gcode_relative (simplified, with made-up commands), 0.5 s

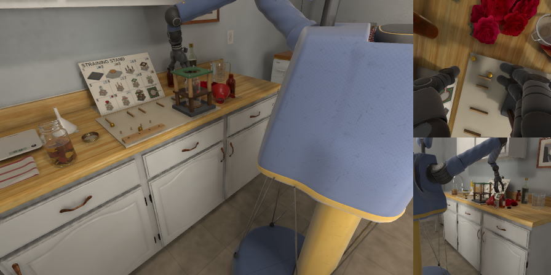R 843 -275 1050, 10 -23 -97, -99 5 -11, 83, tips 0 -60 177, 15 47 178, -15 44 178. Base. Camera -37 776 1426, 48 -71 -52, -84 -54 -2

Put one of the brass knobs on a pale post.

G91 G1 X-16.9 Y18.8 Z-65.0 A2.1 B8.5 C-1.8 S46.7
M100 (thumb) 0.0 16.3 0.0
M100 (index) 0.0 -14.1 0.1
M100 (middle) 0.0 -11.3 0.1
